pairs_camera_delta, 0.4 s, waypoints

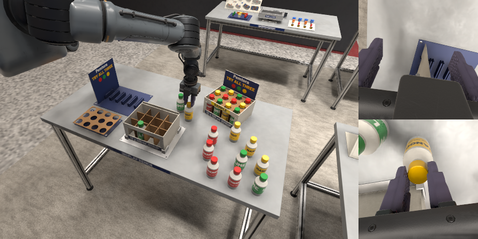R 53 -88 1128, -1 73 69, 91 30 -30, 27. L -414 -507 1324, 3 69 72, 93 24 -27, 94. Base. Camera 826, 1 -73 -68

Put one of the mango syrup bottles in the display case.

R: position x=-5 y=-35 z=-34 rotation rx=+0.0 ry=+0.1 rz=+0.0 grip=-27 | L: position x=+0 y=+0 z=+0 | base forward=+0 left=+0 turn_left=+0.0
